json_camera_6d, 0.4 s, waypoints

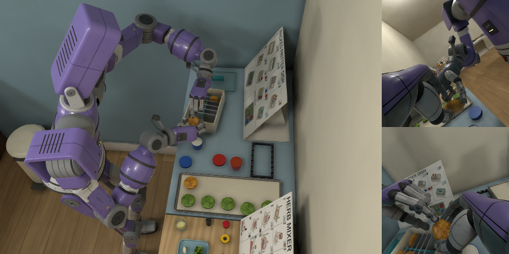R 12 -19 1555, 27 -39 88, 96 17 -22, 41, tips 15 18 124, 24 73 125, 6 75 125, -10 42 56. L 15 -57 1547, -7 90 42, 27 -39 88, 16, tips 15 -25 125, 16 -68 125, 6 -43 74, -10 -40 66. Base. Camera 1395, -8 -58 -81
{"right": {"position": [0.012, -0.019, 1.555], "rotation": [0.062, -0.905, -0.421, 0.961, 0.168, -0.219], "gripper": 0.041, "thumb": [0.015, 0.018, 0.124], "index": [0.024, 0.073, 0.125], "middle": [0.006, 0.075, 0.125], "ring": [-0.010, 0.042, 0.056]}, "left": {"position": [0.015, -0.057, 1.547], "rotation": [-0.961, -0.175, 0.216, 0.269, -0.393, 0.879], "gripper": 0.016, "thumb": [0.015, -0.025, 0.125], "index": [0.016, -0.068, 0.125], "middle": [0.006, -0.043, 0.074], "ring": [-0.010, -0.040, 0.066]}, "base": [0.000, 0.000, 0.000]}

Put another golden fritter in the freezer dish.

{"right": {"position": [0.012, -0.030, 1.550], "rotation": [0.076, -0.902, -0.425, 0.961, 0.180, -0.212], "gripper": 0.027, "thumb": [0.015, 0.026, 0.123], "index": [0.024, 0.069, 0.125], "middle": [0.006, 0.071, 0.124], "ring": [-0.010, 0.042, 0.056]}, "left": {"position": [0.015, -0.057, 1.547], "rotation": [-0.961, -0.175, 0.216, 0.269, -0.393, 0.879], "gripper": 0.005, "thumb": [0.015, -0.033, 0.125], "index": [0.016, -0.062, 0.125], "middle": [0.007, -0.043, 0.074], "ring": [-0.010, -0.040, 0.065]}, "base": [0.000, 0.000, 0.000]}
